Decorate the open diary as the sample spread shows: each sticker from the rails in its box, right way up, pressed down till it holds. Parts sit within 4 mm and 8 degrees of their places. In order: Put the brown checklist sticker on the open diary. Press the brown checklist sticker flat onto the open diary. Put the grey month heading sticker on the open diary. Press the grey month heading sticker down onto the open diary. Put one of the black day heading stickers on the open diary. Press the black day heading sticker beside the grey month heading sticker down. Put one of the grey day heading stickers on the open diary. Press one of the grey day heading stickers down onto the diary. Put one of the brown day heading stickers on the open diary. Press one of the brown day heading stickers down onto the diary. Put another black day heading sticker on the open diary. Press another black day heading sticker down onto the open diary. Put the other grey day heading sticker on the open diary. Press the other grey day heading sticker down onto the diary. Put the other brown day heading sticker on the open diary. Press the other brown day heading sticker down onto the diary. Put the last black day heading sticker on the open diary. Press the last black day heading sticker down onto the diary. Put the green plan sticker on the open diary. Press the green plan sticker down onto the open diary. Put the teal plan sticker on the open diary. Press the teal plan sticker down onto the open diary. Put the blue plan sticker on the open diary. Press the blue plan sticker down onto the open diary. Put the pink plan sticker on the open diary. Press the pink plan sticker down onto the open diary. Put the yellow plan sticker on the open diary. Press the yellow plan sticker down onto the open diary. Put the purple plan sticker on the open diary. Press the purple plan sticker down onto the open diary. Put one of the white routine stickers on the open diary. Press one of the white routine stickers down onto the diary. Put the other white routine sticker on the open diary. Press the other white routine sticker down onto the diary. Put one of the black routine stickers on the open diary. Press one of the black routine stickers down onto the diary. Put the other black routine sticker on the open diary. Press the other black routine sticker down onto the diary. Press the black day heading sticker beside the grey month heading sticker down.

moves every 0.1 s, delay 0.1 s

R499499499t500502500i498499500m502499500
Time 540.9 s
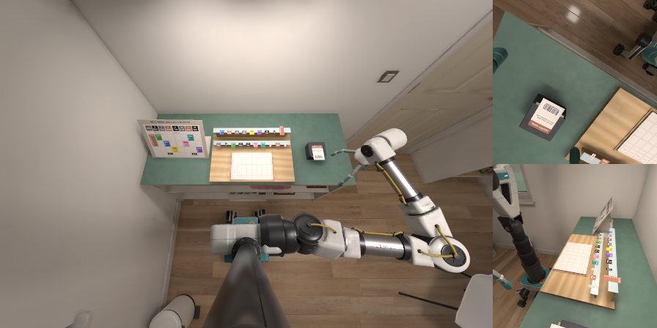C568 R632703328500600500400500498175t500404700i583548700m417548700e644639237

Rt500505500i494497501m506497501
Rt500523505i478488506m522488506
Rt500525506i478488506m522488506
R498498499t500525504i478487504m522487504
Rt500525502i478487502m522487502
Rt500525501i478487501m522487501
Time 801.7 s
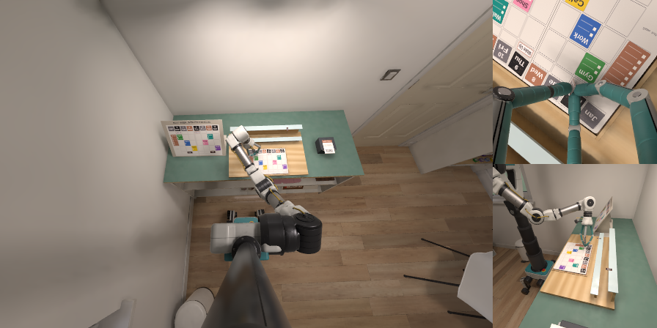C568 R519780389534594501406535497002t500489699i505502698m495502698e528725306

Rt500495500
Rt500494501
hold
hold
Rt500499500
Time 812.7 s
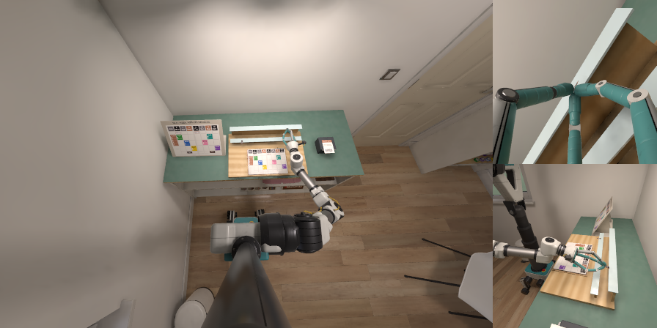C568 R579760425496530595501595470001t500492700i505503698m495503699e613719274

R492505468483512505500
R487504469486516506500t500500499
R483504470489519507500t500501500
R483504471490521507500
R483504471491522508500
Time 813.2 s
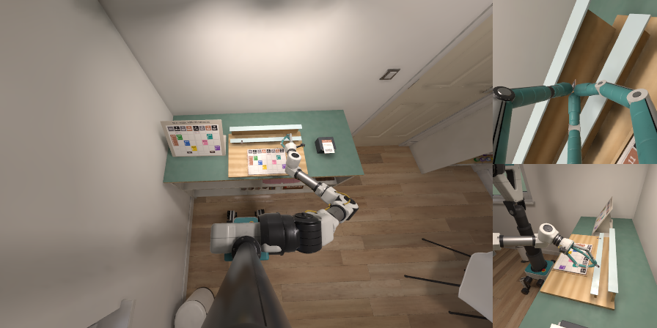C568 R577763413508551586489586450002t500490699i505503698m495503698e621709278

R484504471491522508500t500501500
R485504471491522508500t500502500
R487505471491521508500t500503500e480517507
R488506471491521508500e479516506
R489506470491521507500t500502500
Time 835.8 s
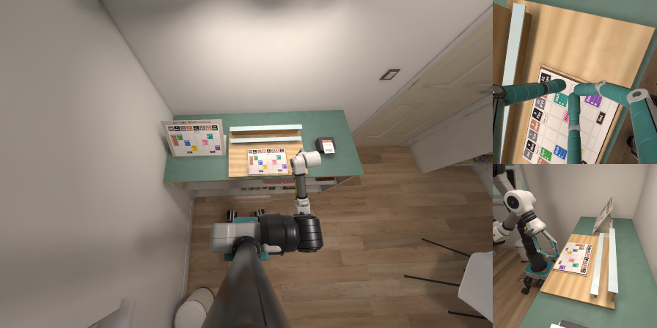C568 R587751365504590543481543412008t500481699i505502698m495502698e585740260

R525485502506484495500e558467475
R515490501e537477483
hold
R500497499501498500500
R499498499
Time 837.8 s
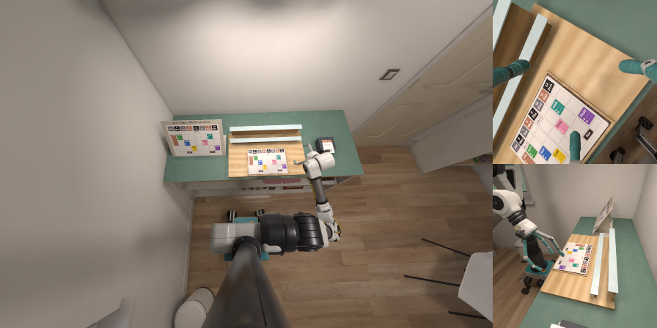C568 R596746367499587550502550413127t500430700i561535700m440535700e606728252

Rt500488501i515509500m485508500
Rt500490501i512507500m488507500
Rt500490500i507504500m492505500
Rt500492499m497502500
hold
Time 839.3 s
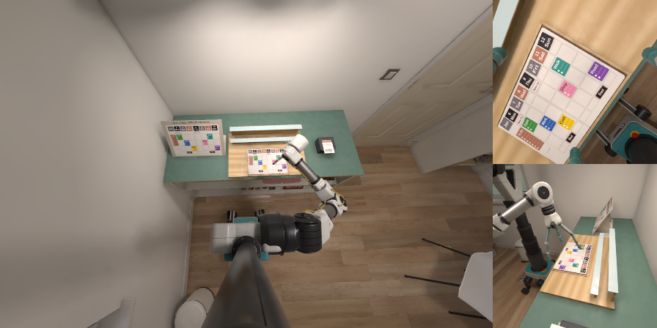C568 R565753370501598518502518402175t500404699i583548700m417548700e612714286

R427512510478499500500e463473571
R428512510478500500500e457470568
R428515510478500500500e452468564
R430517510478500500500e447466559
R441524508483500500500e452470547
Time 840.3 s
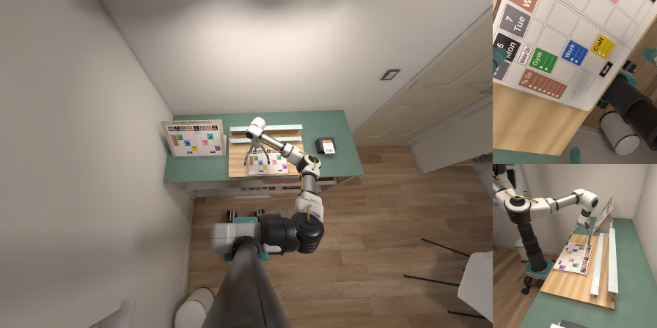C568 R519771373502595469503468405175t500404699i583548700m417548700e581696329

hold
R499501499
hold
hold
R498503499
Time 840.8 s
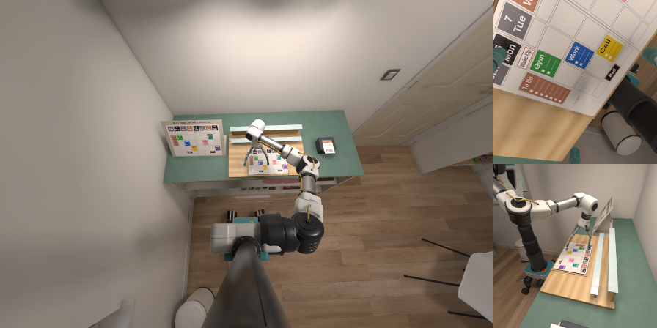C568 R519775373501595469503469405175t500404699i583548700m417548700e580697328

R498506499
R498509498
R499508499
R499507499
R499505499
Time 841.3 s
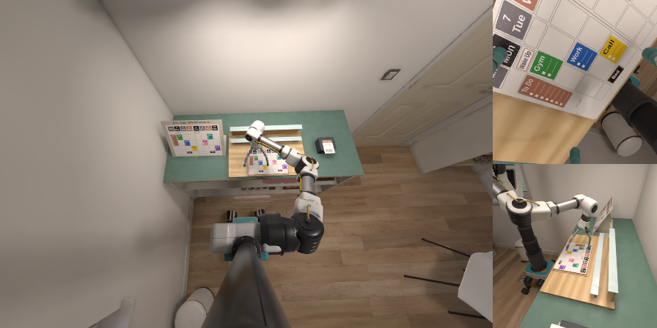C568 R519778373501595469503469405175t500404699i583548700m417548700e579698328

R499504499
R499505498
hold
hold
hold
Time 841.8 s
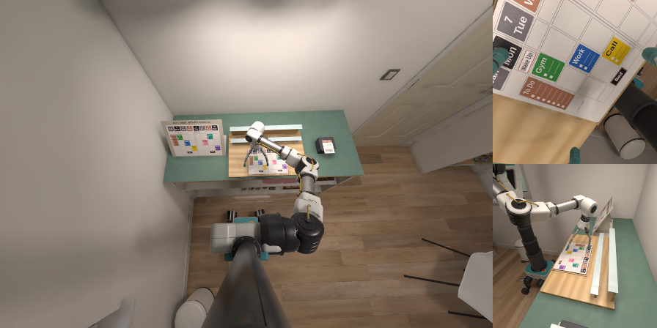C568 R519779374501596471503471404175t500405700i583548700m417548700e580699328

Rt500497499
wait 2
R499497499t500496499
R500489499
R503480499499500500500t500496499
R507471498503500500500t500501500
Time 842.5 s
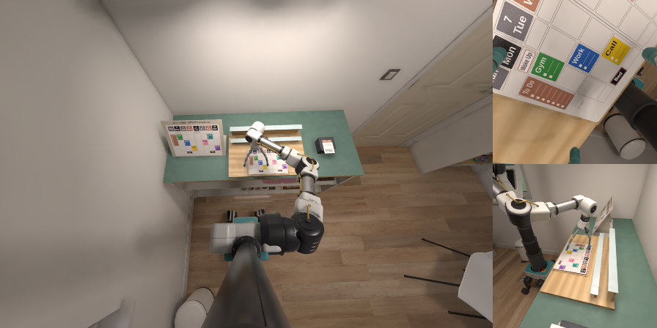C568 R519778373501595470503470405175t500402699i583548700m417548700e580699328

R518465495508500500500
R531462493512500500500
R545465490514500500500
R556471488516500500500
R561477486517500500500
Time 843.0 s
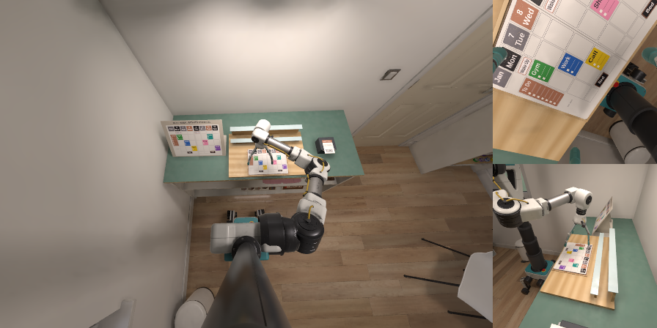C568 R528766373501598481503481402175t500403699i583548700m417548700e594695323

R563479485517500501500
R563480485517500501500
R563480485517500500500
R563480485518501500500
R563481485518501500500
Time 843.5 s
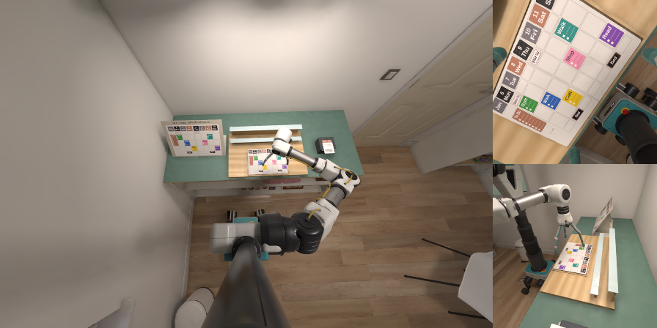C568 R553758369500600506503506400175t500403699i583548700m417548700e620688304

R563481485518500500500
R563481485517500500500
R559482486516500500500
R554484487515500500500
R542486490512500500500
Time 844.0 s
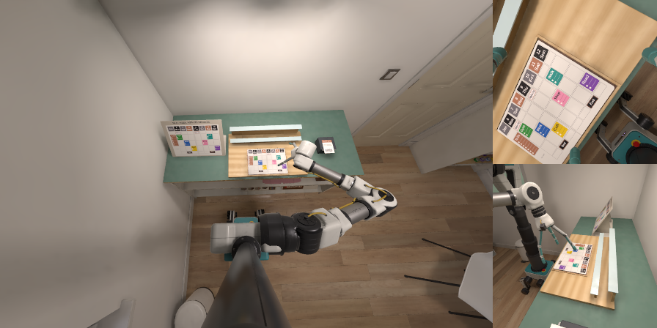C568 R578750366500595530502530405175t500403699i583548700m417548700e639672277

R531489492509500500500
R517493495
R507496498503500500500
R501498499
hold
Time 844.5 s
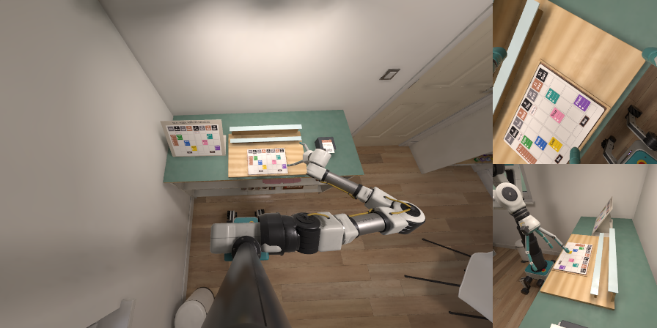C568 R591746364500591542502542409175t500403699i583548700m417548700e644658263

hold
hold
hold
hold
R499499499
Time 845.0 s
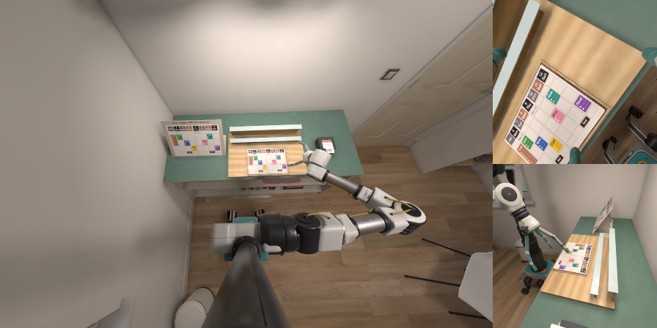C568 R591746364500591542502542409175t500403699i583548700m417548700e644658263

hold
hold
R499499499
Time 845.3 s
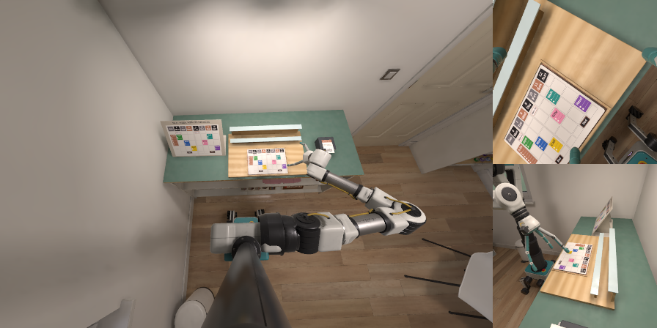C568 R591746364500591542502542409175t500403699i583548700m417548700e644658263

done
